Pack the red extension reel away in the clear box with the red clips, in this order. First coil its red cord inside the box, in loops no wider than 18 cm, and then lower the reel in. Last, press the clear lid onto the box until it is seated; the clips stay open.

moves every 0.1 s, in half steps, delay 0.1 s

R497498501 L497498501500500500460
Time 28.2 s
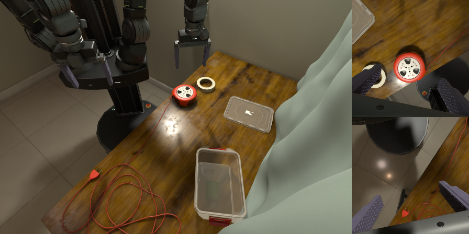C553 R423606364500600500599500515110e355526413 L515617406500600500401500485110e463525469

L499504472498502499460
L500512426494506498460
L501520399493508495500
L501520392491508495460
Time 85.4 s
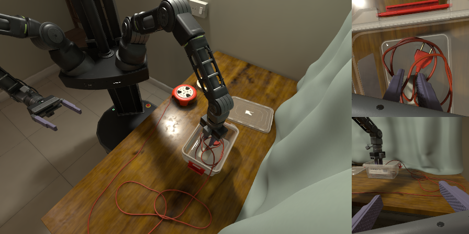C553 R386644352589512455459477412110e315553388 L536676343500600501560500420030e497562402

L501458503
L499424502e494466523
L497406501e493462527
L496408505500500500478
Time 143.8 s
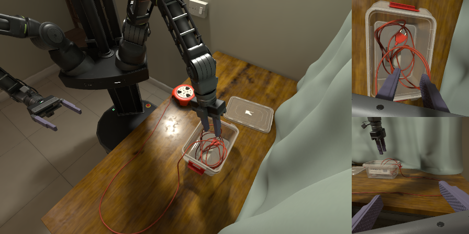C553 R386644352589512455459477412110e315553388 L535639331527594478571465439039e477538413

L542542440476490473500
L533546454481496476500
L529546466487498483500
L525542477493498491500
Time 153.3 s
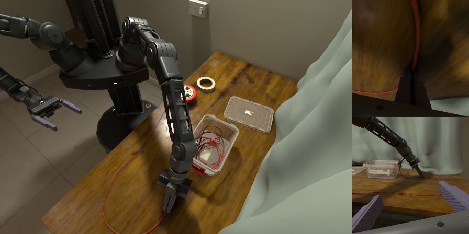C553 R386644351589512455459477412110e315553388 L490679273480583448590495457003e484586383

L514396526518522453500
L518396527520524454500
L519394530516526459500
L520396534509532474500
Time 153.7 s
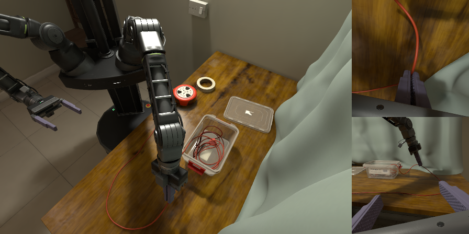C553 R385644352589512455459477412110e315553388 L493656278501591459576473440003e473568384

L521400537502536488500
L524402540497538497500
L526402541494538498500
L527406543495538496500
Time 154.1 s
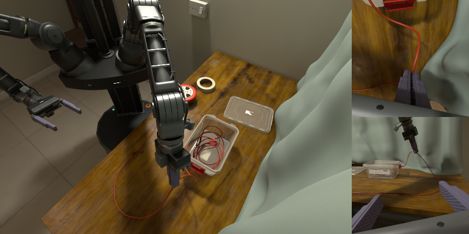C553 R385644352589512456459477412110e315553388 L498632287502591460551464422003e477552396

L529412544495538496500
L539424547492534499500
L551442554489526502500
L563462558485520506500
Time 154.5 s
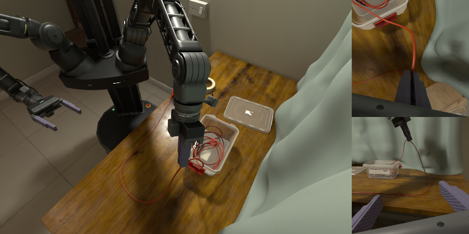C553 R385644352589512455459477412110e315553388 L505616295494590456530459414003e482547405

L572478561485516507500
L578494557485514507500
L580508549483514507500
L581524536484516503500
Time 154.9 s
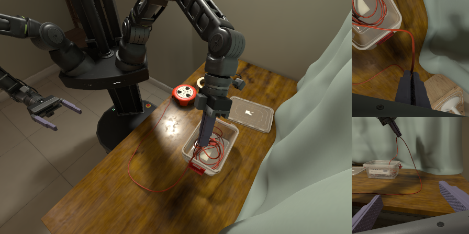C553 R385644352589512456459477412110e315553388 L520611307484584447521451416003e491544417

L579538527485516499500
L577550529486516497500e551544505
L574554536487516494500e549542513
L565554552491514490500
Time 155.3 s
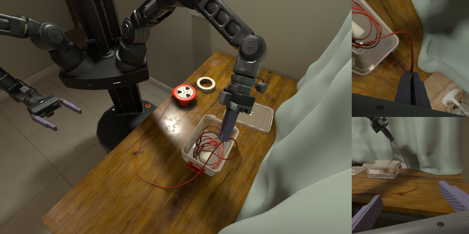C553 R386644351589512455459477412110e315553388 L537619314477577441511442420003e501551420

L554554565496512488500
L540556575504506489500
L525560581513500494500
L507568583525492500500
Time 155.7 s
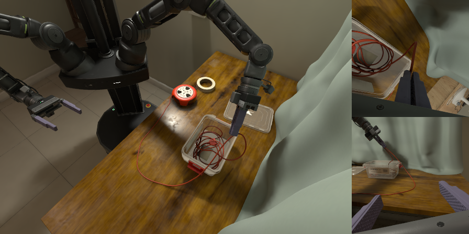C553 R386644352589512455459477412110e315553388 L550632327478577440500439421003e507554425

L492576584535484502500
L477576572544482496500
L466572556549484494500
L457574534547476497500
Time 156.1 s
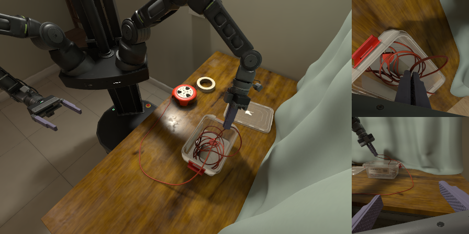C553 R386644352589512455459477412110e315553388 L548650346484591462509463407003e504551424

L450580517541462504500
L453576501531446509500
L459566490521434507500
L464558483515426505500
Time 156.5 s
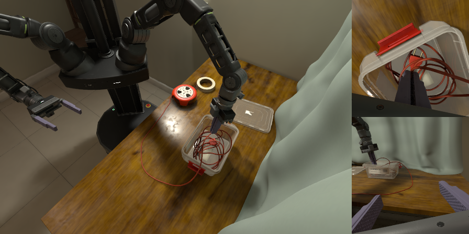C553 R386644351589512455459477412110e315553388 L539665349488598483535488407003e501554414

L471550479513426505540
L486530485508454503540
L503508491502484501540
L513498492498498499540
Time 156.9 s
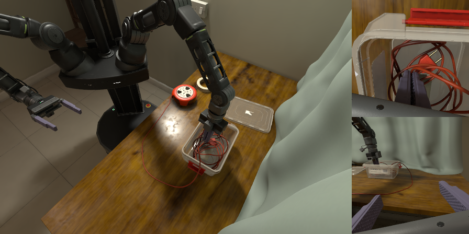C553 R385644351589512455459477412110e315553388 L534676345491599488574499433006e497558405

L515498493498500499534
L508498494
L503492499
L504458506
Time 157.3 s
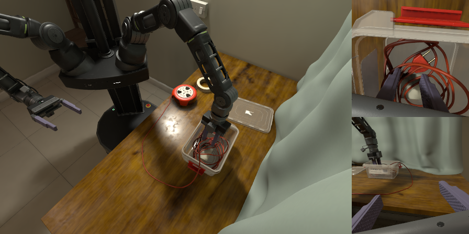C553 R386644352589512455459477412110e315553388 L536676343491599487575498434042e497560404

L507422511
L506406515
L503408516500502500478
L492418518501504496500
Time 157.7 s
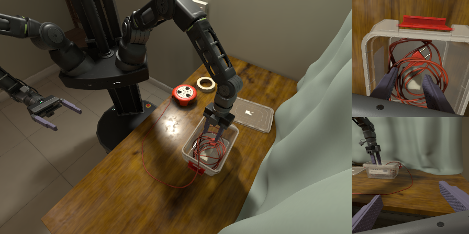C553 R386644352589512455459477412110e315553388 L538662345491599487575498434049e495553409

L475428523503508492500
L454438529503512486500
L440446534502516482500
L433452536503520480500
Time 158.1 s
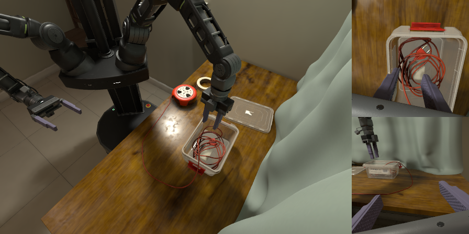C553 R386644352589512455459477412110e315553388 L532646349497599488571493430039e489541418

L435456535502518482500
L461472522502510488500
hold
hold
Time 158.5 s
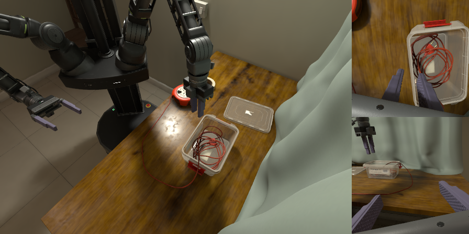C553 R385644352589512456459477412110e315553388 L520637356509599488561485422027e482532432

hold
hold
hold
L471508462503526499500
